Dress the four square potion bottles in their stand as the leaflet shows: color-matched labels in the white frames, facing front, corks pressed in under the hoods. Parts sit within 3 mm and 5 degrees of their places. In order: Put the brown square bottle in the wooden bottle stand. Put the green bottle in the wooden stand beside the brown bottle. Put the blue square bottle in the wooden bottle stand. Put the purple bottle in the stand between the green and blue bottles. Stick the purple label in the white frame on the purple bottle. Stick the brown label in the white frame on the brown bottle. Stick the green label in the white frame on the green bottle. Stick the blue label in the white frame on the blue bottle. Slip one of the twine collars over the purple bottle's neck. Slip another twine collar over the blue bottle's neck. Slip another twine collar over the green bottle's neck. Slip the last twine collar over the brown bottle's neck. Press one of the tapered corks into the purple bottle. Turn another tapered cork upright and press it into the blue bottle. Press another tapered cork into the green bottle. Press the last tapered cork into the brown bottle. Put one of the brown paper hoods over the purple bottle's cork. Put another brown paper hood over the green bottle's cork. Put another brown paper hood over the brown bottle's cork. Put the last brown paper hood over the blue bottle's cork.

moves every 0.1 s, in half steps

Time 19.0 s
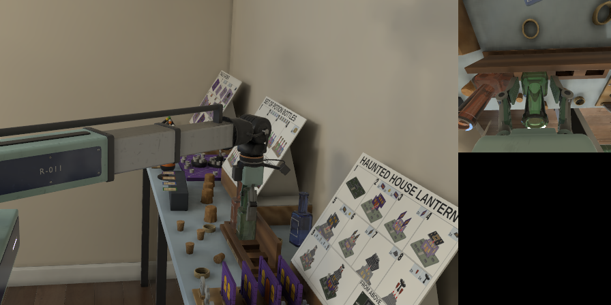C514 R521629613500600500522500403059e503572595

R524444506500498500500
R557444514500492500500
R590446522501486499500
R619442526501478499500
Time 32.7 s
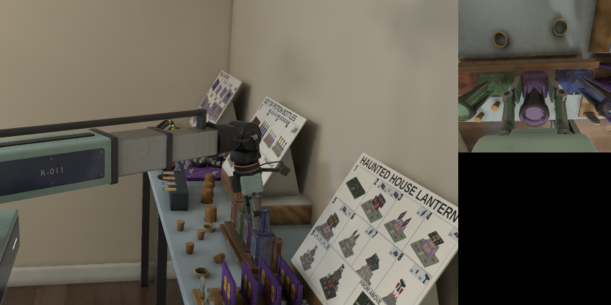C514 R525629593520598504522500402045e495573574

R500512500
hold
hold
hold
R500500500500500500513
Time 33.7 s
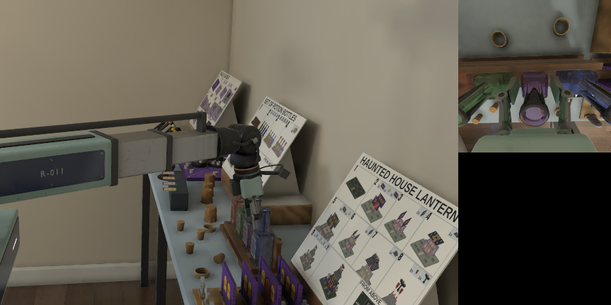C514 R525631593520598504522500403059e495575574

R500484500
R499466499
R493446499500498500500
R480438498500494503500
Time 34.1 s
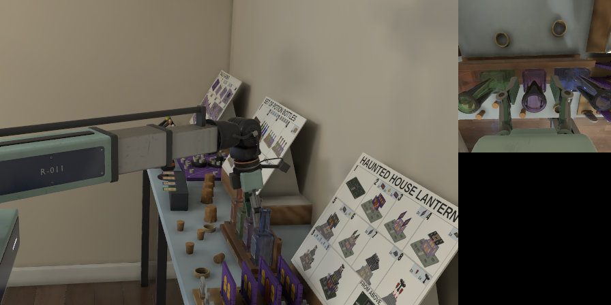C514 R524625593520598504523500403059e494571574

R458440502499484507500
R434450511498474509500
R417464536495456512500
R409478563494442513500
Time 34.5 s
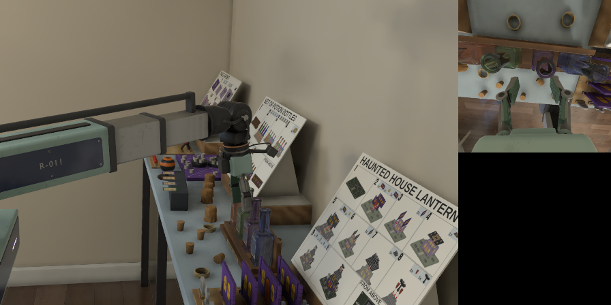C514 R514617596514599506539500408059e489563574

R410488594494428513500
R417494614492422512500
R425498626491416510500
R431500631491416510500
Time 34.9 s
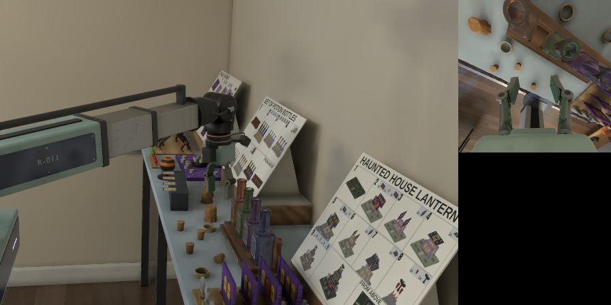C514 R500616614505600505575499434059e481561589

R436502634489414509500
R436502634490416508500
R439502636490414505500
R439504636489416503500
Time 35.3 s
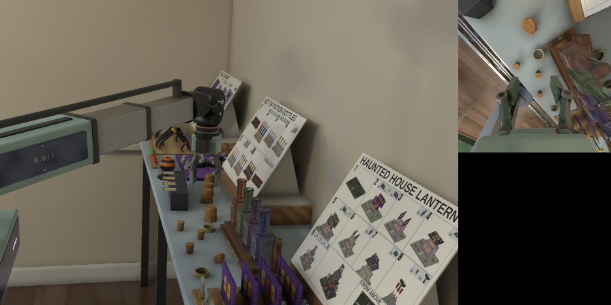C514 R489616636500600500597500477059e476561612

R441504635489414501500
R441504635489416501500
R441502635490414499500
R442502636489416498500
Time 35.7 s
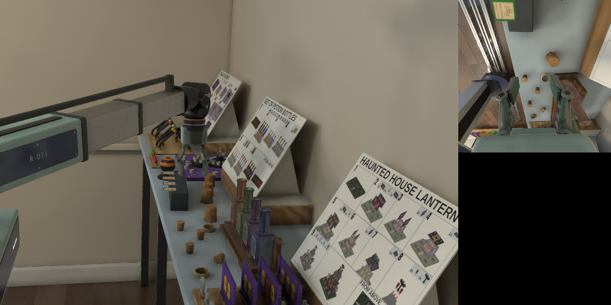C514 R480617658502600494597500525059e468561637

R442504636490416496500
R442504636488416495500
R442506636491414495500
R442506636491414492500
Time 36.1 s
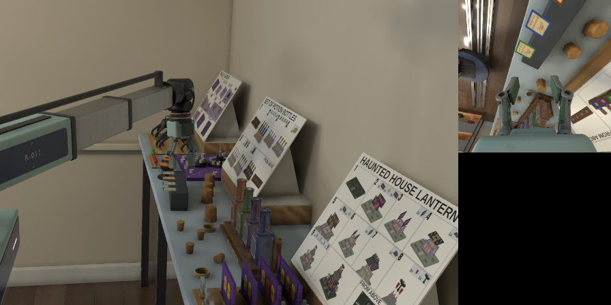C514 R470617681509599490574500568059e457562661

R442506636494414492500
R442506636495416490500
R442508639495416490500
R444512638497416489500
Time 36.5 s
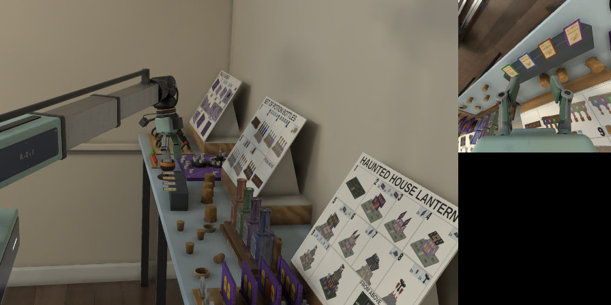C514 R460619703518598493533500594059e445564681

R445522633499418489500
R449532623499424489500
R460540596501442493500
R475540564500460494500
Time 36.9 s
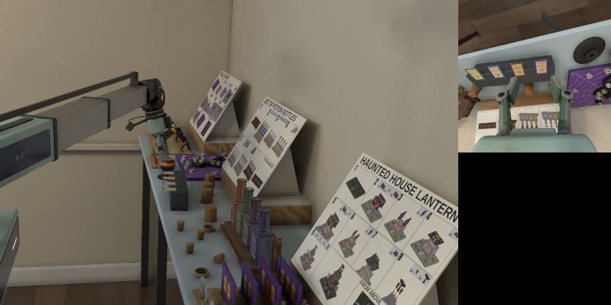C514 R452624723525597501493500600059e433568697

R488528532
R495514512
hold
hold
